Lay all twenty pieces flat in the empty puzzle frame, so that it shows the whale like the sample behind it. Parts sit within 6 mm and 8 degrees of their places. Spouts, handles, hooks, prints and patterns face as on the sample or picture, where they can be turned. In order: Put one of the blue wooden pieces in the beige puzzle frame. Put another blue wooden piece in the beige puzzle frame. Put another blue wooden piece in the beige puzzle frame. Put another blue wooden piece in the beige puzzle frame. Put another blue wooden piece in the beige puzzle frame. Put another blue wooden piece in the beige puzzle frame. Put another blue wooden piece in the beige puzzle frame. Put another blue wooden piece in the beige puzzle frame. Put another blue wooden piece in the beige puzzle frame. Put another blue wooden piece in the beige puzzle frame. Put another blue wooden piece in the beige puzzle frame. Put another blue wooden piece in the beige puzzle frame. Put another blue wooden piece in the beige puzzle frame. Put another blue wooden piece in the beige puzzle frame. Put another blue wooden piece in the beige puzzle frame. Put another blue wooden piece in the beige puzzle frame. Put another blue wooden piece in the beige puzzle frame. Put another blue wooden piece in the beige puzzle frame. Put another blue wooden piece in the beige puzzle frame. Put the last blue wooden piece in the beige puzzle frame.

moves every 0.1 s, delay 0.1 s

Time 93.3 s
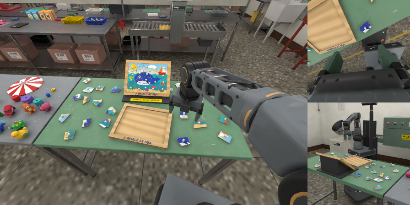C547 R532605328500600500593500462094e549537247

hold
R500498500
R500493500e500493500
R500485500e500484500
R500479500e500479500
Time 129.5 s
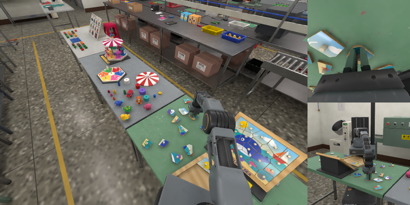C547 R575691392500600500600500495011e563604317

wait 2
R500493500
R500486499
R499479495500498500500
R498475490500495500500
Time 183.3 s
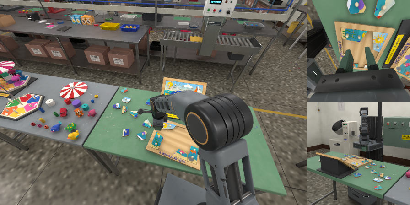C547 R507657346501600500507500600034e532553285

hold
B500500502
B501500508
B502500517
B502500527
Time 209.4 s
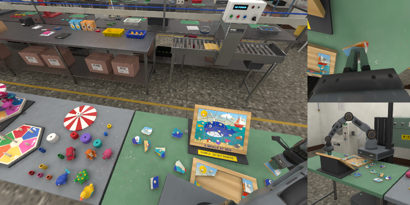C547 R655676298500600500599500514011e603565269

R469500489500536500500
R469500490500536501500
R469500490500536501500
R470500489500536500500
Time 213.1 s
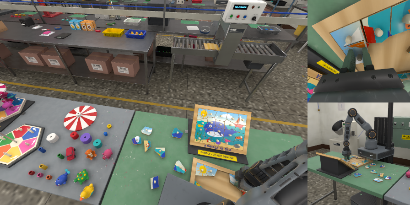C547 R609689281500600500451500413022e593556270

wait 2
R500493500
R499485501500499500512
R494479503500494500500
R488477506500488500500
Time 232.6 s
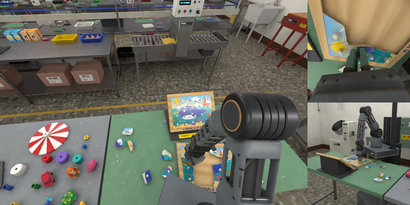C547 R553684309500600500538500407011e552552287

R500506500
R500505501
R499505501
R497505501
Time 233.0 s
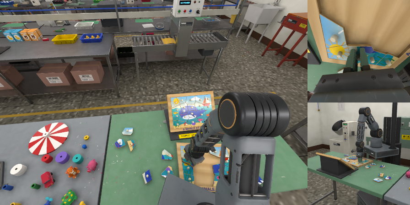C547 R553687310500600500538500407011e552554290

R497505501
R499504500
hold
hold
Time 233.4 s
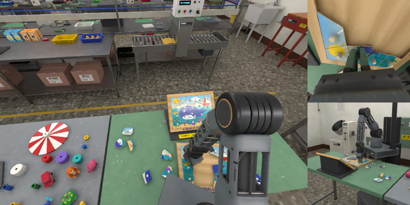C547 R552689310500600500538500407011e551556292

R500502500500500500511
hold
hold
hold
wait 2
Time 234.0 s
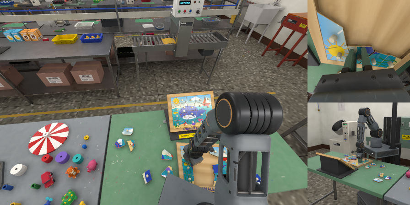C547 R552689310500600500538500407022e551556292

hold
hold
R500492500
R499485500500500500512
R494480501500496500500
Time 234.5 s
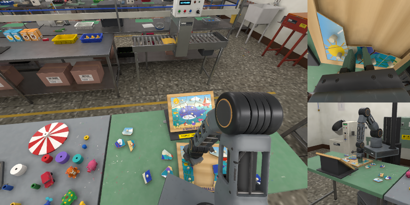C547 R552688310500600500538500407022e551555290

R487479504500491500500
R475481509500487500500
R463485513500483500500
R456493515500482500500
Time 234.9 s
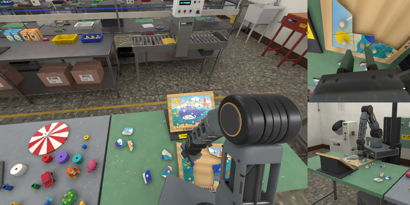C547 R546679312500600500548500412034e548549283

R455499515500482500500
R461504513499482500500
R470506510499482500500
R482507506500486501500
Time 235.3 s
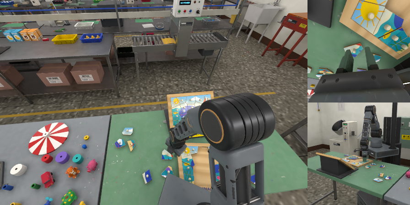C547 R527678318500600500570500429034e538551283

R491506503500490501500
R497504501
hold
hold
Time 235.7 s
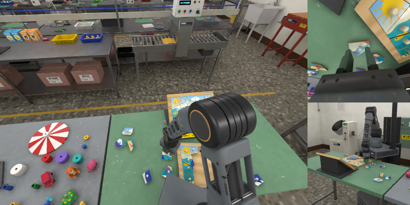C547 R522680320500600499581500441034e534553286

hold
R500505499
R501512499
R501515499
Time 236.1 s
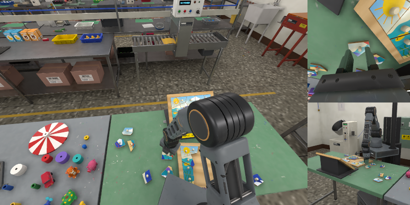C547 R522682319500600499581500441034e534554287

R501516499
R500515499
R500512499500500500486
R500508500
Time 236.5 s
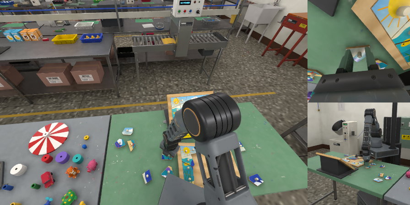C547 R522689319500600499581500441034e532558291

R500505500
hold
hold
R500499500501500500480
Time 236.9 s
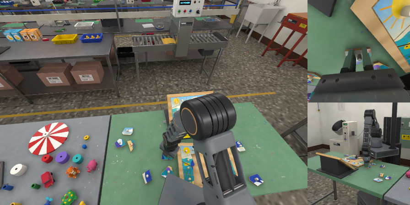C547 R522691319500600499581500441020e532560293

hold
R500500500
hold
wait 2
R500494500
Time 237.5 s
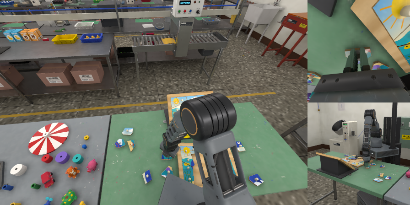C547 R522691319500600500581500441011e532560293

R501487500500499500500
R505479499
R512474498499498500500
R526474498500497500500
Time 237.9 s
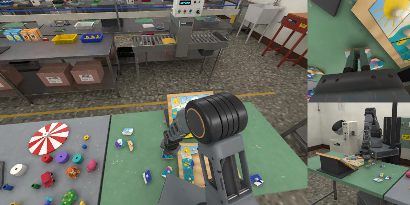C547 R524684319500600500581500442011e533556289

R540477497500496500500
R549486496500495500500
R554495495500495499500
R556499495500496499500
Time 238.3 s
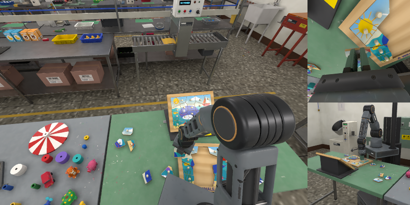C547 R542676317499600500585501447011e544549282

R556500495500496499500
R556501495500495499500
R557501495500495499500
R557502496500496499500
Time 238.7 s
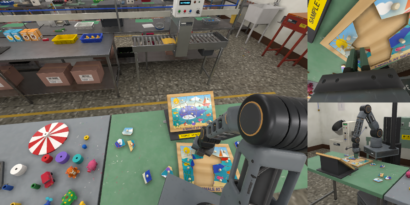C547 R566676315500600500588500453011e557548281

R555504496500496499500
R545508496499495500500
R534512497500495500500
R520512499500497499500
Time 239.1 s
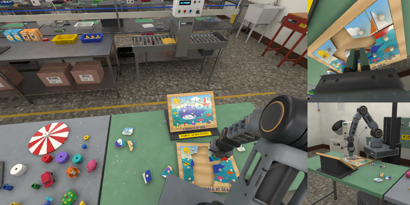C547 R587678313499600500591501459011e570550281

R508509500500498499500
R502505501
hold
hold
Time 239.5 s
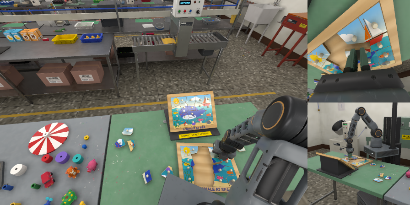C547 R591681313500600500592500462011e574553283

hold
R500505500499500501500
R500511500498500502500
R500511500
R500508500
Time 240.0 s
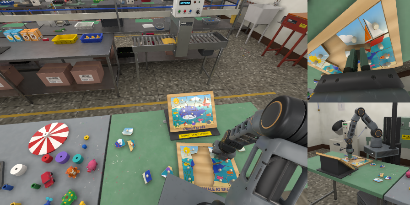C547 R590684313499600499592501462011e575555285

R499506500
R500506500
R502505500
R503505500
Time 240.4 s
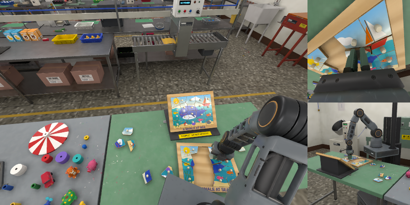C547 R590687313498600498592501462011e576557287

R503505500
R502504501
hold
hold
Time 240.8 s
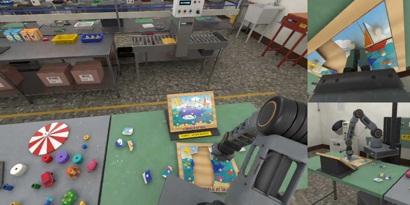C547 R591688313498600498592501462011e578559288

R501502501500499500511
hold
hold
hold
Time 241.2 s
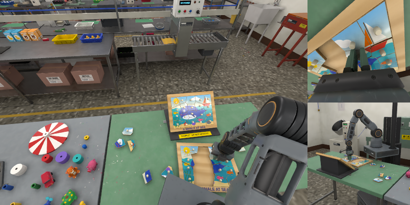C547 R591688313498600498593501462011e578559288

hold
hold
hold
hold
R500493500
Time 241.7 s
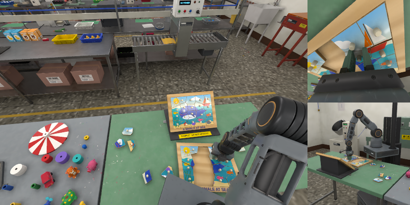C547 R592689313498600498593501462022e578559288

R499485500500500500512
R494478501
R487476504
R473478509
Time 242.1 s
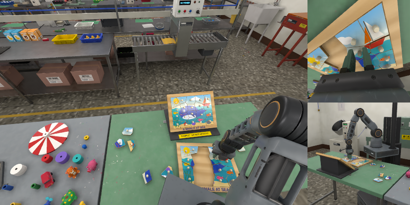C547 R590683314498600498593501462022e575555285

R460483514
R452490516
R449497517
R447500518501500500500
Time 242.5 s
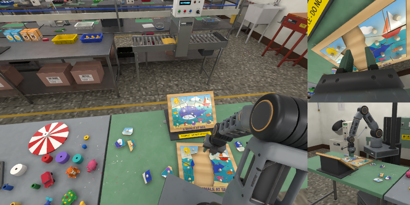C547 R575676319499600498593501462034e564550283

R446501518
R446500518
R447500518
R447501518
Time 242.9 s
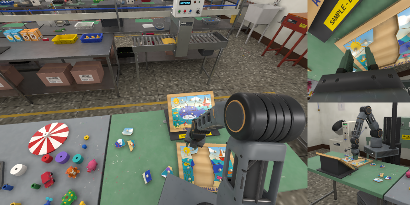C547 R552676327499600499593500462034e551551286

R447501518
R447500519
R447500519
R447501519500500500500
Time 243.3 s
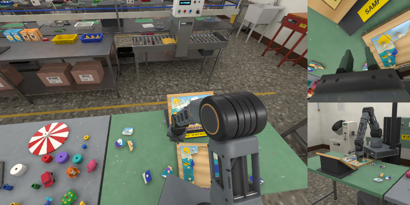C547 R529676334499600499593500462034e540555289

R447501518
R446500518
R447500518
R447501519501500500500
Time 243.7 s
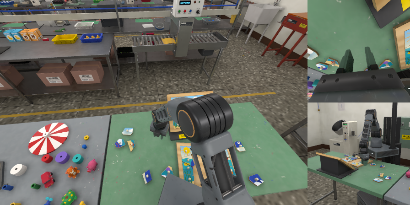C547 R506676342500600499593500462034e528561292

R447501519
R447500518
R447500518
R448501518
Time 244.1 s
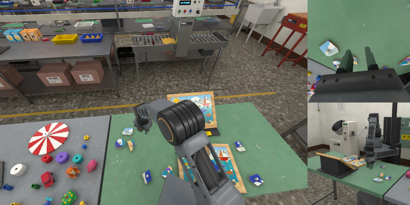C547 R483676350500600499593499462034e516571295

R450503517
R458507514
R469510511
R482510507
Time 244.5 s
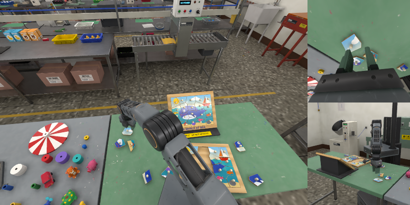C547 R462677357500600499593499462034e506586298

R492508504
hold
R500502500
R500500500
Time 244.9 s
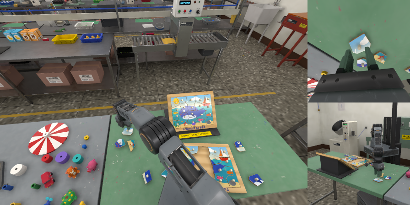C547 R456681359500600499593500462034e504594299

hold
R500501500
R501506500
R501511501
R501515501
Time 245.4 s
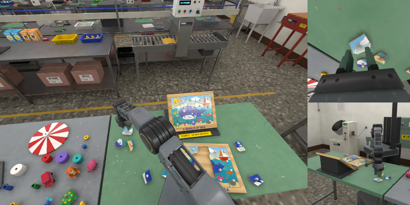C547 R456682359500600499593500462034e504594299

R501516501
R501515500
R500512500501500500486
R500509500
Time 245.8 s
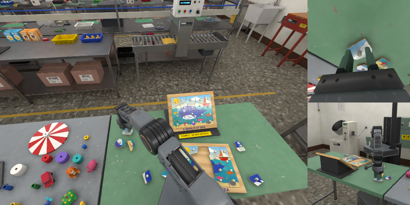C547 R457688359500600499593500462034e503599300

R500505500
hold
hold
R500500500499500500473
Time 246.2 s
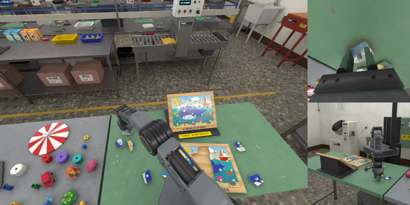C547 R457691359500600500593500462023e503600300

hold
hold
hold
hold
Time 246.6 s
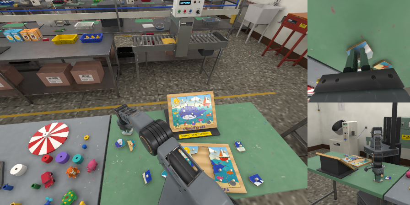C547 R457691359500600500593500462011e503601300

hold
R500494500
R501487499
R504479497
R510474495
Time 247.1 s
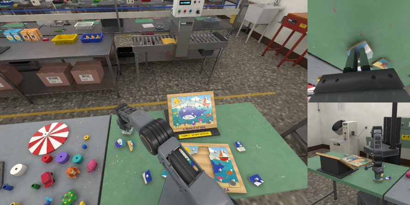C547 R457687359500600500593500462011e503599300

R522473489
R533476482500501500500
R542485478
R547494476
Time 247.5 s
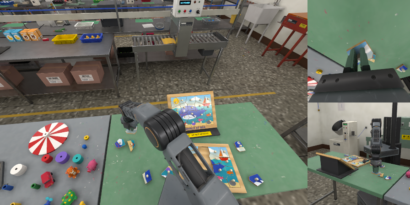C547 R468677353499600500592501462011e508582297

R549498477
R550499478
R551500479500500499500
R551501480
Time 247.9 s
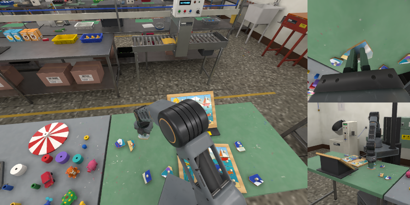C547 R489676343499600500592501461011e518566292

R551500481
R551500482
R552500484
R552500485
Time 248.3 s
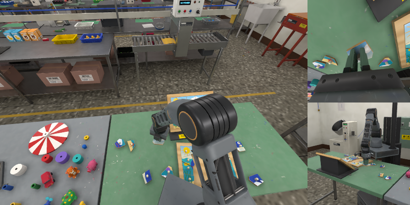C547 R511676335500600500592500462011e529558289

R552500487
R553500488500501499500
R553500489
R553500490
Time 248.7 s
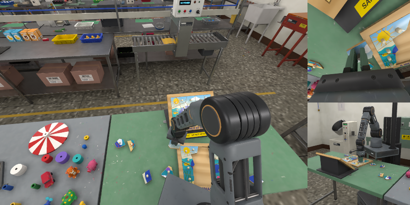C547 R535676329500600500592500461011e541553287

R554500491
R554501492
R554502494
R552504496
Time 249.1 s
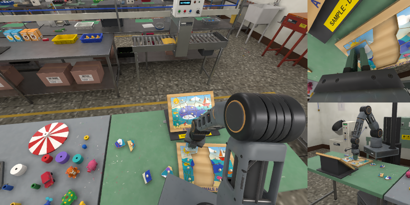C547 R558676325500600500592500461011e553551285

R544508498500501500500
R533511499
R519511500
R508508500
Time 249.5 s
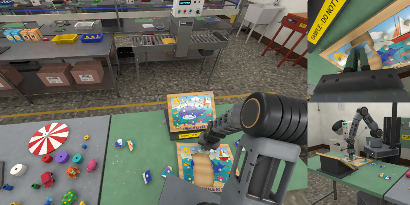C547 R575679324499600500592501460011e563553287

R502504501
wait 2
R500500500
R500501500
R501506500
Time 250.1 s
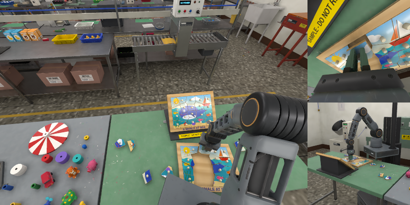C547 R576681324500600500592500460011e565555288

R501511500
R500511500
R500508500
R500506500
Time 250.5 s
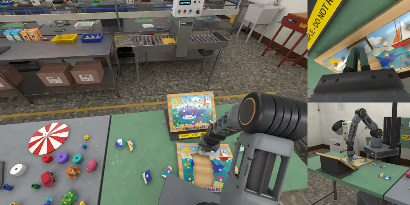C547 R576685324500600500592500460011e566558291

R501505500
R502505501
R503505502
R502504501
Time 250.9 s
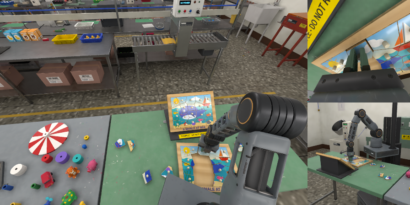C547 R576687324500600500592500460011e567559293

R501504500
hold
hold
R501502500499500500511
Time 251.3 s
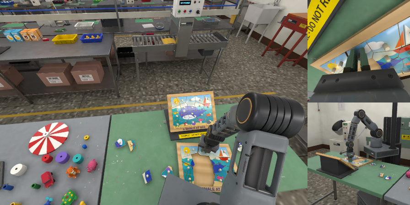C547 R577689324500600500592500460011e567560294

hold
hold
hold
hold
